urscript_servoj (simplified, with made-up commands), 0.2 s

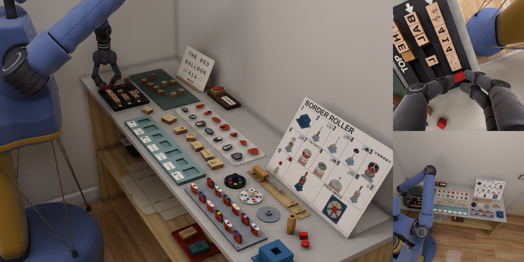R joints 126 -7 -110 125 -49 18 56, 407 202 45, -3 -1 -100, -97 24 2, 14, tips 0 -19 176, 15 20 178, -15 14 176. Torso joints 534. Base. Camera 147 -1937 1065, 27 81 -52, 95 -32 0
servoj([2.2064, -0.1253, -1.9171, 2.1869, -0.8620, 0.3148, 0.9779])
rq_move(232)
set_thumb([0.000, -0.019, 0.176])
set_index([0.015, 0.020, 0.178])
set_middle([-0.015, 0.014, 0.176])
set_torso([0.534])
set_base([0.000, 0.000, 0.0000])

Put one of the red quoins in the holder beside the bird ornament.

servoj([2.1986, -0.1093, -1.9187, 2.1984, -0.8570, 0.3040, 0.9912])
rq_move(255)
set_thumb([0.000, -0.014, 0.174])
set_index([0.015, 0.013, 0.175])
set_base([0.000, 0.000, -0.0005])
